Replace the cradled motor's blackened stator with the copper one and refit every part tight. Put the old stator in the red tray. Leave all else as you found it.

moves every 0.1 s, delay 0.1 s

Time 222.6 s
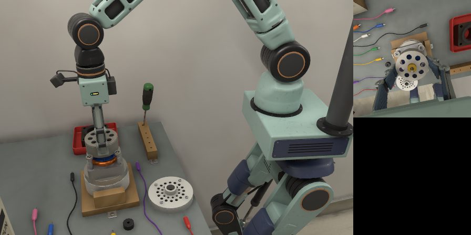C531 R453618421500600500471500596082e522503453

R501521500
R500515500
R500508500
hold
hold
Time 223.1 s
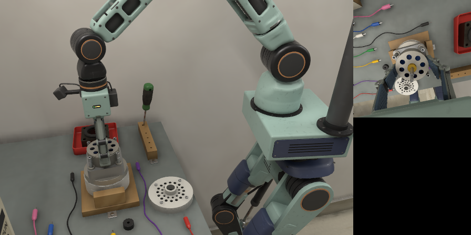C531 R453626421500600500471500596082e519506453

R500501500500500500515
hold
hold
hold
hold
hold
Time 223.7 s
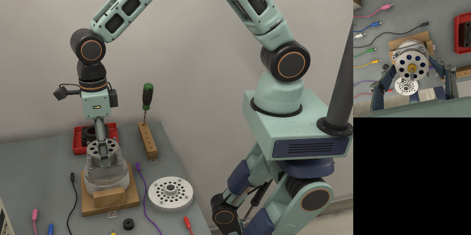C531 R453626421500600500471500596098e519506453

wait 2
R500484500500501500500
R500469500500504500500
R500472500500521500500
R500486500500538500500
R499494499499541499500e505497495
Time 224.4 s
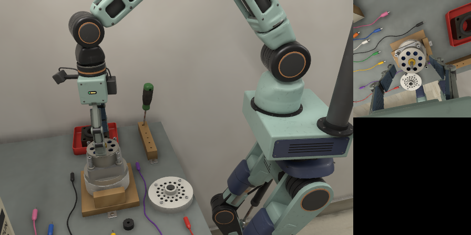C531 R453616421500600500492500600098e523503452

R500496500499533499500e502499498
R500498501500519500500
hold
hold
hold
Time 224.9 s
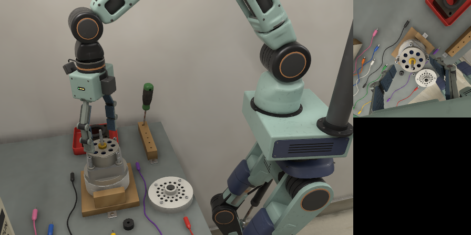C531 R453615421500600500532500595098e525502450

R509495499500500499460
R520491497500500499460
R533500495500500500460
R542513494500500500464
R546520493
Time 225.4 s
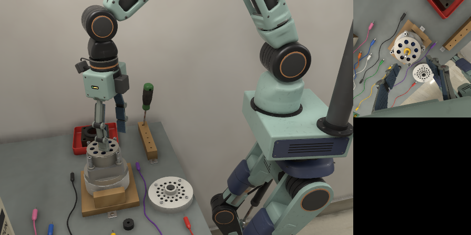C531 R464614420500600500532500595074e530498451

R548521493
R547520493
R546521494
R543526494500501500500
R536531495
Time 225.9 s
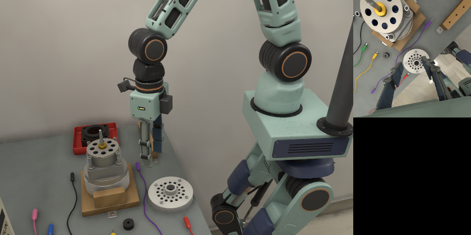C531 R489626416500600500532501595056e541493449

R523532497
R510529498
R503517499
hold
hold
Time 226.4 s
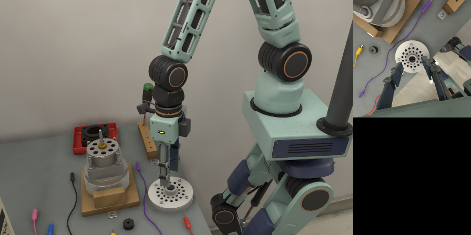C531 R497639415500600500533500595056e537496445

hold
R500513500
R501525500
R501528499
R500523500
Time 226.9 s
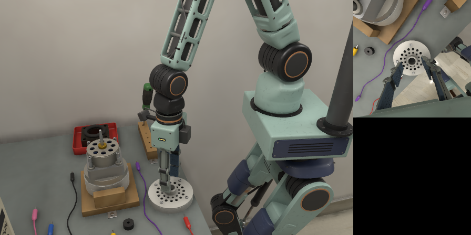C531 R498646415500600499533500595056e533498443

R500513500
hold
hold
hold
R500500500501500500460
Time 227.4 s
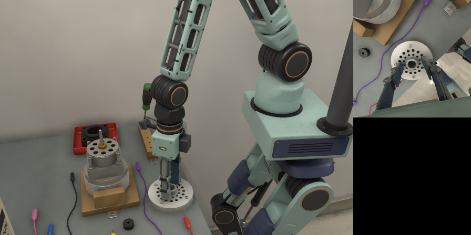C531 R498650415500600499533501595056e528502440

R500500500501500500460
R500500500500500500460
R500500501500500500460
R500500500500500500467
hold
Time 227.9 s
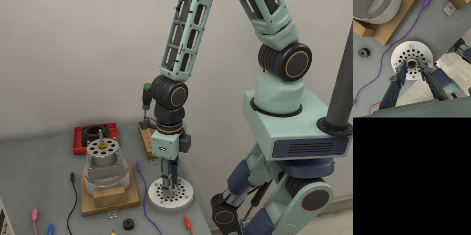C531 R498650415500600500533500595032e529502439

hold
hold
R500484500
R500467500
R499454501
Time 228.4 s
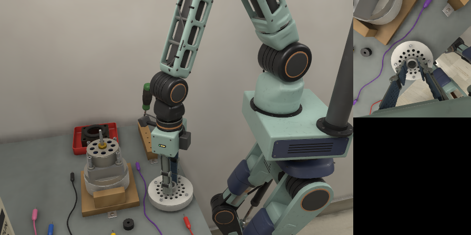C531 R498646415500600500533500595032e530500440

R497448501
R494445500500499499500
R491447501
R485448502
R480449503
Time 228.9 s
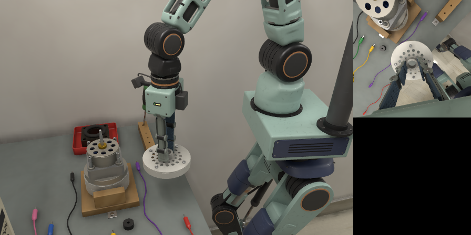C531 R495618415500600500532500595032e549490450

R473454504
R465460505500500500500
R456468507
R452477507
R448481508
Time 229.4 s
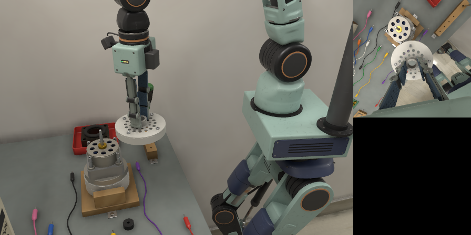C531 R477596418500600500532500595032e551490452

R449486508e464513501
R456500507499500501500
R464515506
R479534502
R493545500
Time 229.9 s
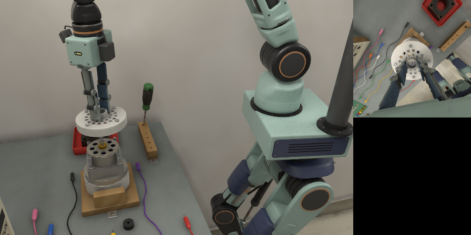C531 R453596421501600499532501595032e532497452

R500543500
R501533500
R501517500
hold
hold
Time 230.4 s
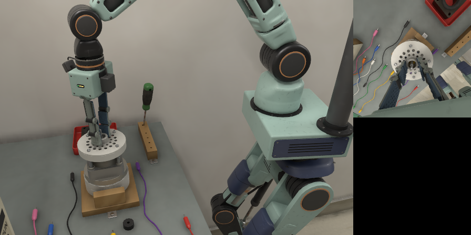C531 R453613421500600499532501595032e525501451

hold
hold
R500502499
R500503499
hold
hold
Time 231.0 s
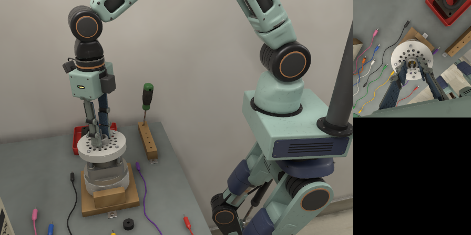C531 R453614421500600499532501595032e525502450

hold
R500501500
R500502500
R500502500
R500502500
R500502500
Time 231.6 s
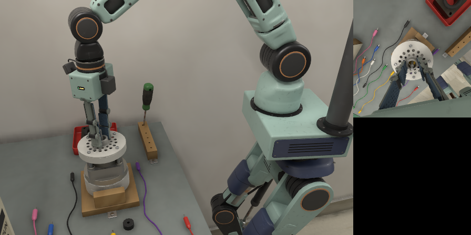C531 R453615421500600499532501595032e525502450

R500502500
R500501500501500500500
R500500500501500499500
R500500500
R500500500499500499500
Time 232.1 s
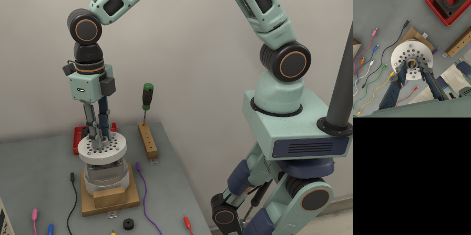C531 R453615421501600500532500595032e524502450

hold
hold
R500500500
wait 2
R500503500
R500506500
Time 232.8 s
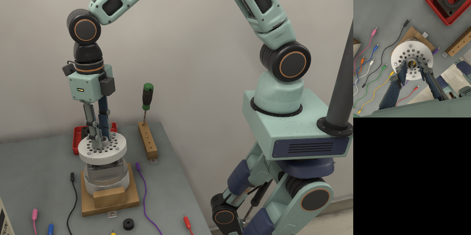C531 R453616421501600499532500595032e524502450

R500506500
hold
hold
R500501500500500500510
hold
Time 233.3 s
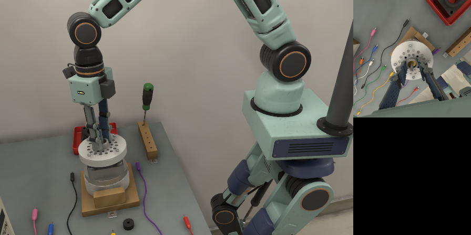C531 R453617421501600500532500595032e523503450

hold
hold
hold
hold
R500485500500500500514
R501470500
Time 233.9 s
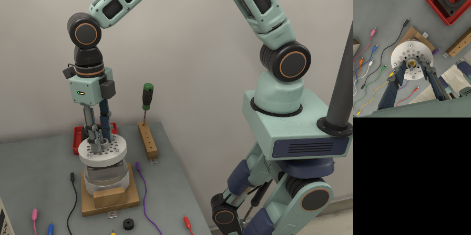C531 R453617421501600500532500595042e523503450

R502457502500499500500
R504457508500498500500
R509471524501494501500
R515488540503490502500
R518499548503488503500
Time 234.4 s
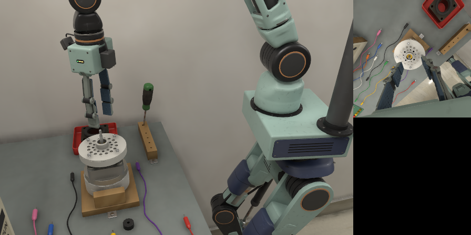C531 R455599426500600500528500596056e532497453

R520502549503488503500
R520503548504488503500
R519502548504487503500
R519502549504487503500
R519502549503488503500
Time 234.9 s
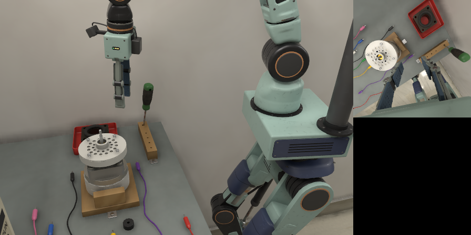C531 R465599452493600505505495600056e548490460

R519502548503488503500
R519502548504487503500
R519502548504488503500
R518502546504488502500
R515502539503490502500
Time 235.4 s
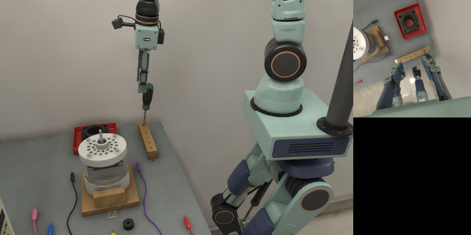C531 R476600478486599508482490598056e561487462

R512502531503492502500
R507501517
R502500505501499500500
hold
hold
